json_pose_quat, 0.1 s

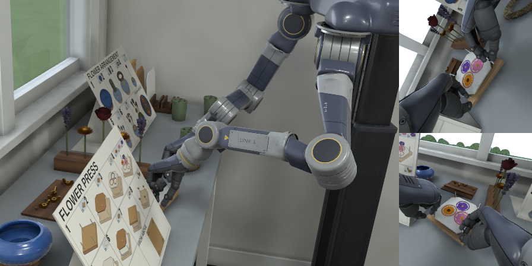R 441 87 56, 9 46 -88, 98 -18 0, 5, tips 15 38 124, 25 58 126, 6 57 126, -10 40 66, -22 39 60. L 480 207 53, 16 20 -97, -78 63 0, 1, tips 15 -36 124, 16 -59 126, 6 -44 74, -10 -41 66, -21 -39 60. Base. Camera 534 1426 730, -10 -92 -37, -99 8 9
{"right": {"position": [0.441, 0.087, 0.056], "rotation": [0.155, -0.746, -0.621, -0.186], "gripper": 0.005, "thumb": [0.015, 0.038, 0.124], "index": [0.025, 0.058, 0.126], "middle": [0.006, 0.057, 0.126], "ring": [-0.010, 0.040, 0.066], "little": [-0.022, 0.039, 0.060]}, "left": {"position": [0.480, 0.207, 0.053], "rotation": [0.118, -0.427, 0.895, 0.056], "gripper": 0.001, "thumb": [0.015, -0.036, 0.124], "index": [0.016, -0.059, 0.126], "middle": [0.006, -0.044, 0.074], "ring": [-0.010, -0.041, 0.066], "little": [-0.021, -0.039, 0.060]}, "base": [0.000, 0.000, 0.000]}

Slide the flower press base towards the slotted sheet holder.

{"right": {"position": [0.437, 0.088, 0.056], "rotation": [0.157, -0.740, -0.628, -0.184], "gripper": 0.001, "index": [0.024, 0.055, 0.125], "middle": [0.006, 0.055, 0.125], "little": [-0.021, 0.039, 0.060]}, "left": {"position": [0.476, 0.209, 0.054], "rotation": [0.116, -0.432, 0.893, 0.055], "gripper": 0.000, "index": [0.015, -0.057, 0.125], "middle": [0.006, -0.044, 0.075], "little": [-0.021, -0.038, 0.059]}}
